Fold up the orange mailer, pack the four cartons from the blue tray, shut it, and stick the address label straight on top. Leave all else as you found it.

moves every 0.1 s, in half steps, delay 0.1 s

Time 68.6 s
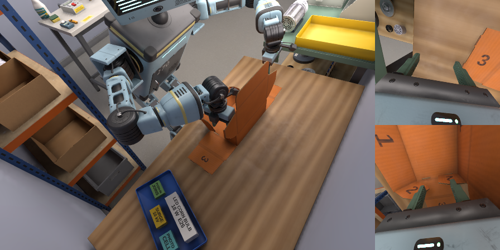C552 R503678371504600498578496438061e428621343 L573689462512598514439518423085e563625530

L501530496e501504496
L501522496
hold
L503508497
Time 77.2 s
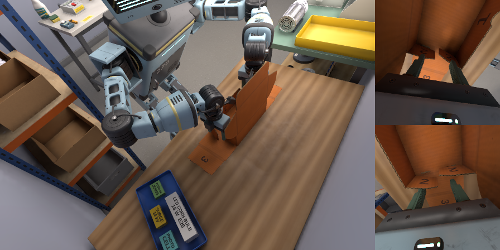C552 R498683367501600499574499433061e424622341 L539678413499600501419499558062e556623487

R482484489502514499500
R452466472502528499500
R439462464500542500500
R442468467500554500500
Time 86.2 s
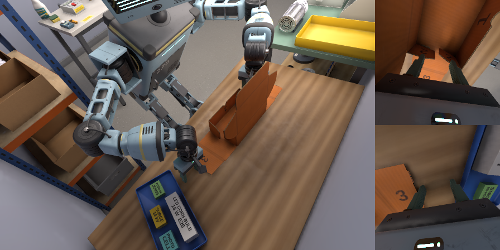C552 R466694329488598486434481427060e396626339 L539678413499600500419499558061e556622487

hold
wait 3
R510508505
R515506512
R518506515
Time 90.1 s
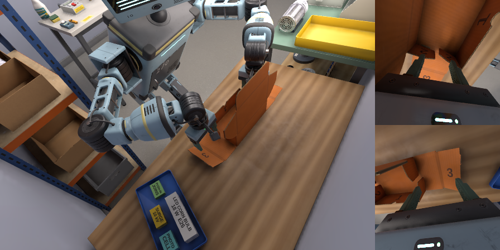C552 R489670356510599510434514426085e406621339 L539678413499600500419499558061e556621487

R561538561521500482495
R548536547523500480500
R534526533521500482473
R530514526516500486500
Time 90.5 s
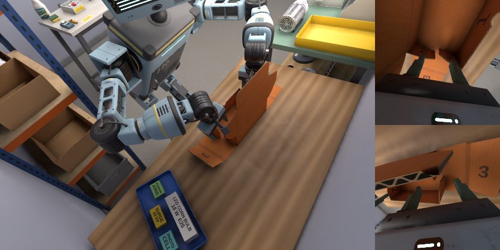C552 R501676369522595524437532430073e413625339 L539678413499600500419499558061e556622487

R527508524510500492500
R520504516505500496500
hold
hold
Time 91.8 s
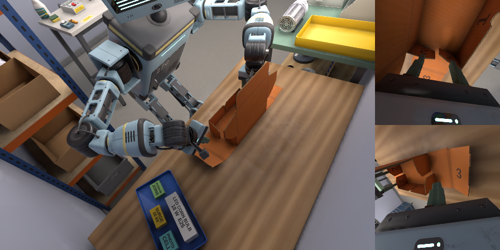C552 R483672349538583541444556438000e384629341 L539678413499600500419499558061e556622487

R445542432511500490500
R459550448508498493500
R486558477505498496500e496508501
R512562504
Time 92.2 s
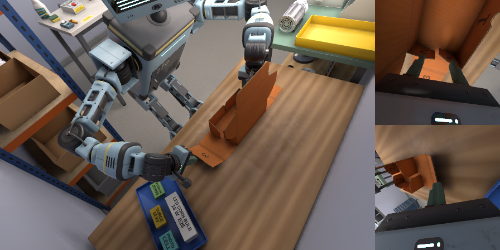C552 R472682336543577547449564443000e378632342 L539678413499600500419499558061e556622487

R524552519
R524542521
R518526515
R511514507
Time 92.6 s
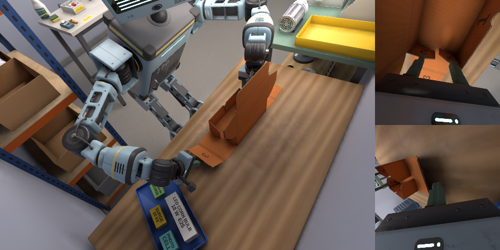C552 R476692340543577547449564443000e381634342 L539678413499600500419499558061e556622487

R506506500
hold
R503504497
hold
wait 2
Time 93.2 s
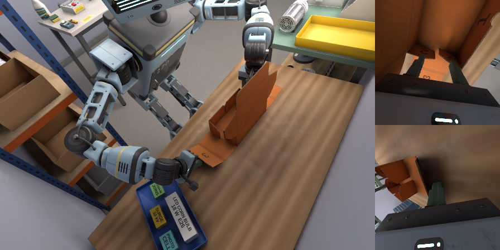C552 R476693341543577547449564443000e381635342 L539678413499600500419499558061e556622487

R514502510
R524500521
R525496523
R524490521
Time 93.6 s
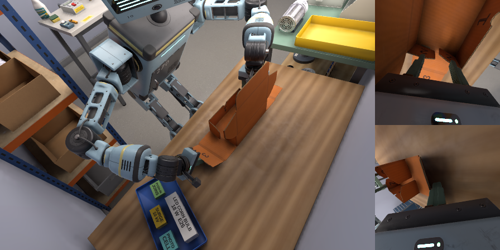C552 R479692344543577547449564443000e383635341 L539678413499600500419499558061e556622487

R525488523501500502500
R526484525
R525480523
R526472527
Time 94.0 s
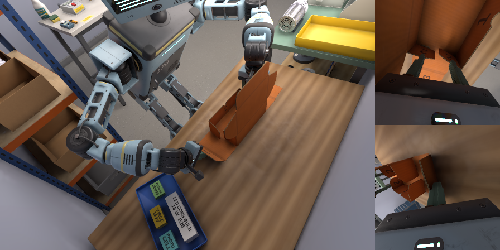C552 R483687348543577547448564443000e384634341 L539678413499600501419499558061e556622487

R526466525
R525464523
R527470523e518488496
R526478521e518488496
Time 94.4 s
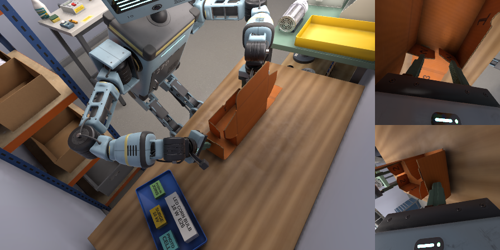C552 R489679355543577547448563443000e388632340 L539678413499600501419499558062e556622487

R520486514
R511494507
hold
R504502499
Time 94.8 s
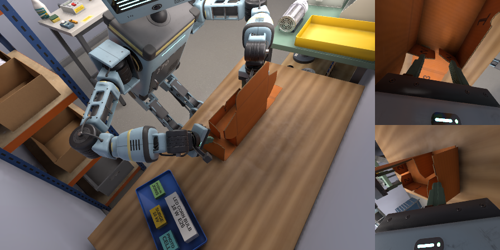C552 R491676357543577547449564443000e390631340 L539678413499600500419499558061e556622487

R504504499
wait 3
R476502466 L504532499503498501504
R448502435 L502532499503498503507
R438510424 L503532501506500504500
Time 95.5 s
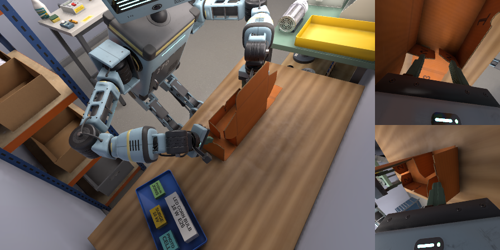C552 R489676355543577547449564443000e388631340 L539677413499600501419499558064e556622487

R442520431 L501532502506500506505
R459536448 L501532502507500508500
R481548470 L501532502508500510505
R505552496 L501530502508500510500
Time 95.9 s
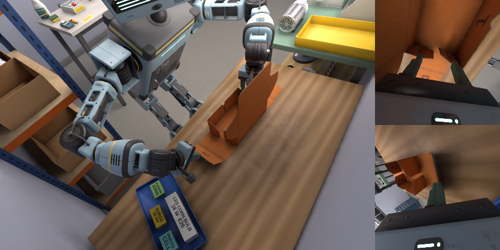C552 R476681341543577547449564443000e380632342 L538677413496600503418495558074e555622487

R520548516e514508497 L501530502508500510500
R527542523 L503530501
R526534521
R518526515
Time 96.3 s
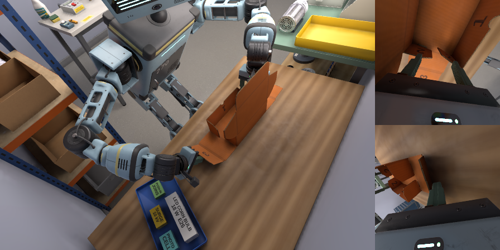C552 R478689343543577547449564443000e382634341 L538677413493600505419492557075e555622486

R511514507
R507506502
hold
R503504497
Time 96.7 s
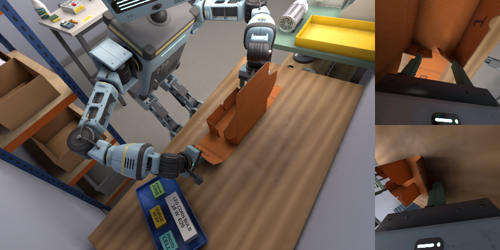C552 R481693346543577547449564443000e384635341 L538677413493600504419492557075e555622486

hold
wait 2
R511498507
R518494515
R520484516
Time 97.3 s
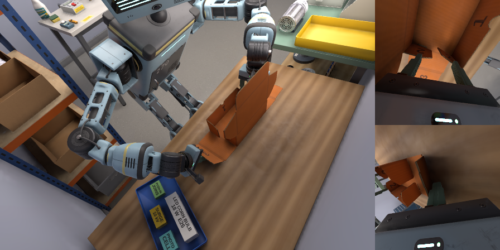C552 R482692347543577547449564443000e384635341 L538677413493600504419492557075e555622486

R520472514
R520464516
R522460520
R526458525
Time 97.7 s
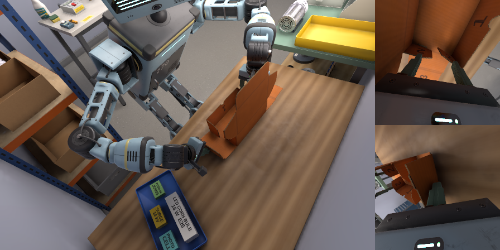C552 R486685351543577547448564443000e386634341 L538677413493600504419492557075e555622486

R531458529
R534464533e521484495
R534474531
R525486523
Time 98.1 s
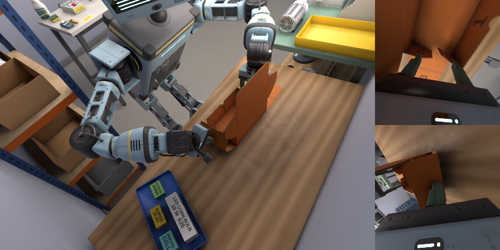C552 R492676359543577547448564443000e391631339 L538677413493600504419492558075e555622486

R517494511
hold
hold
R504502499
hold
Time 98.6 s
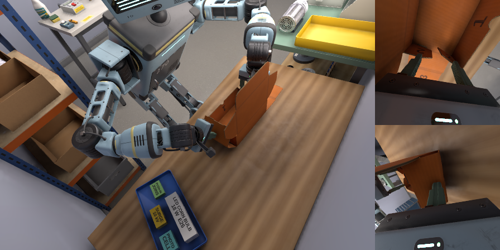C552 R494674361543577547448564443000e393631339 L538677413493600504419492558075e555622486

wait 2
R504506499502500499522
R504508499500500500540
R506508500496502506540
R510506503492502509540 L504530501504500505497
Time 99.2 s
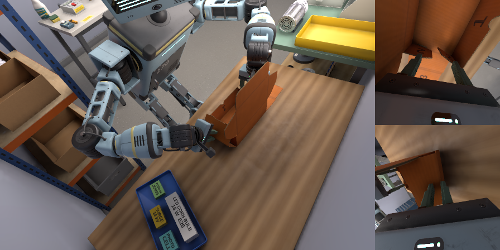C552 R494675361543577546448563443025e393631339 L538677413494600504419492558075e555622486

R511506507489500510534 L506532500503500503500
R514510510487500513539 L506532500502502499494
R515512514487500513500 L508534497501502497500
R518512515487500513500 L504534501499500498496
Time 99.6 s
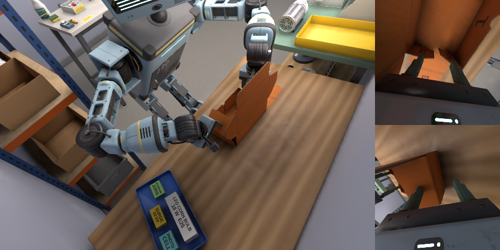C552 R496676363537584539443554438082e397629339 L539677413496600503419495558065e555622487

R518510517487500513500 L506534500499500496500
R522506520487500513495 L504534501499500496500
R522502520487500513500 L504534501
R524502519491500510473
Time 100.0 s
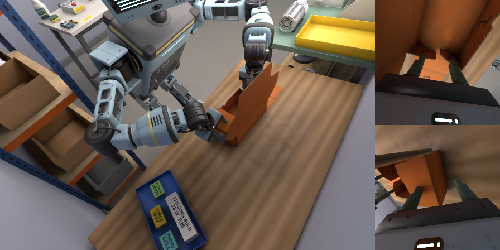C552 R500677368528591530438540433080e409627339 L539678412500600499418501558060e556622487

R524502519e533492504
R524504519502500499500e520494502
R520504514503498497500
R511504507
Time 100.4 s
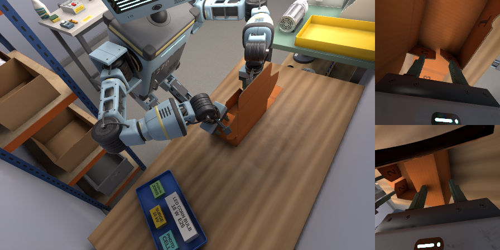C552 R504677372527592529438539432054e413626339 L539678412500600499418500558060e556622487

R507502502502500499500
hold
hold
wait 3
R505516496484502503497 L501534504505500502504
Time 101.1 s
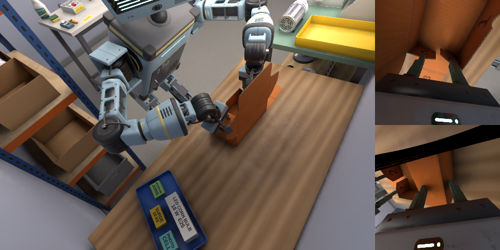C552 R505677373528591530438540432054e414626339 L539678412500600499418500558060e556622487

R508528493471506508491 L501532504506500504500
R509528490473506507500 L501534504
R509526489478504503500
R508524487480504503500
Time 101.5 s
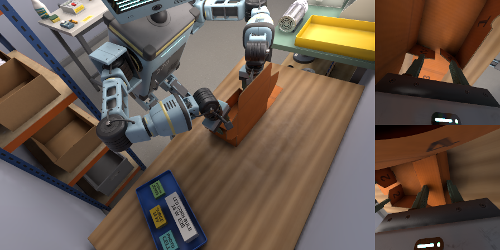C552 R506680372525596514435528429045e418625340 L539677412499600500418499558063e556622487

R508522487480504503492
R511524482473502503500
R515530476467502503490
R516528471468502498500
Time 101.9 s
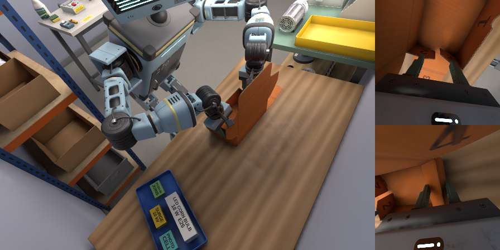C552 R507686369523597494433511426031e424624342 L539677412499600500418499558063e556622487

R517526469471502495489
R514530466478502493500e507502502
R513532470485500488490
R506528475488502489500
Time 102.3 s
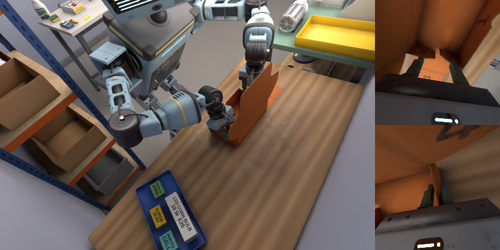C552 R509689365526594477433501426018e427624342 L539677412499600500418499557063e556622487

R502528482491502492497
R501530485
R500532487
R500530487
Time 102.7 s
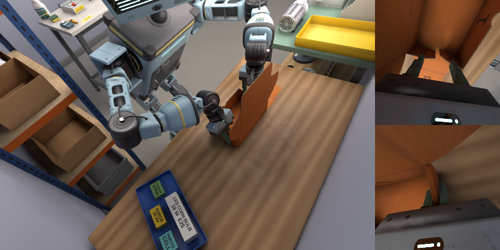C552 R510692362533590471434500425010e426626342 L539677412499600500418499557063e556622487

hold
hold
hold
R498532488
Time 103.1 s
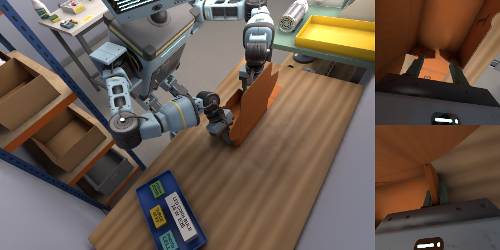C552 R510692362533590471433500425009e426626342 L539677412499600500418499557063e556622487

R498538488
R498538488
hold
hold
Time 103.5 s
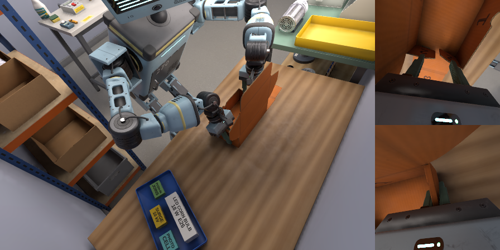C552 R510693362533590471433500425010e426627342 L539677412498600500418499557063e556623487

hold
R498534488
R498546488
R498556488
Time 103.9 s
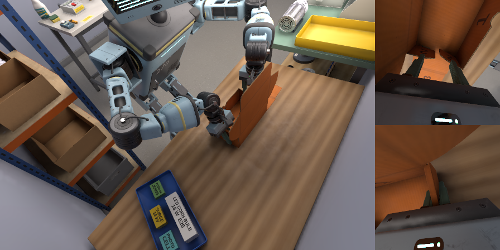C552 R510693362532590472433501425010e426627342 L539677412498600500418499557063e556623487

R498558488
R498560488499502503506
R504506494500500500500 L504506494500500500500
hold
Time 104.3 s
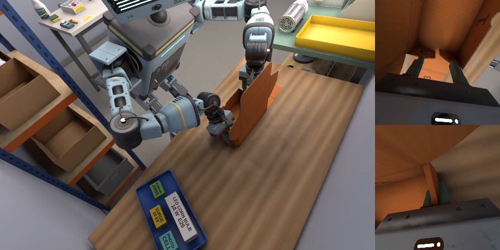C552 R510693363531591473433500425016e426627342 L539677412498600500418499557063e556623487

L505506496500500500500
hold
R499508498499500498494
hold
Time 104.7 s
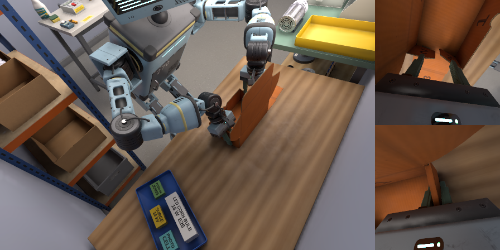C552 R511693362532591473433501425016e426627342 L540677411498600499418499557064e556622487

R500510500499500498497 L499502509503498501496
R500516500 L497482528503488501500
R500522500 L500462551502474499500
L514466567501460497500
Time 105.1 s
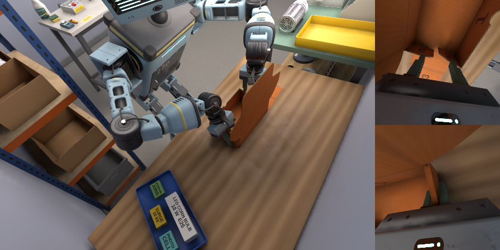C552 R511693362532591473433501426010e426627342 L540676414498600500416498554060e557622489

R500524500 L530484574501450497525e522482577
L542500572501444497500
L552510565502440495500
L561522560504440492500
